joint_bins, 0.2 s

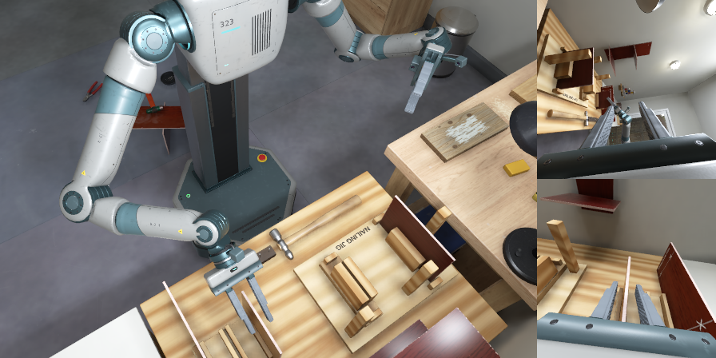R joints 27 47 -39 115 13 -63 -129, 699 -315 936, 82 1 -57, 1 -100 0, 40. L joints -7 31 34 123 -66 72 -140, 464 322 1129, 53 -85 0, 0 0 100, 57. Torso joints 784. Base. Camera 897 -455 1987, -43 31 -85, 54 84 3

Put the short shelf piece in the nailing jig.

127 127 130 128 128 128 127 80 128 128 128 128 128 128 128 113 128 128 128 128
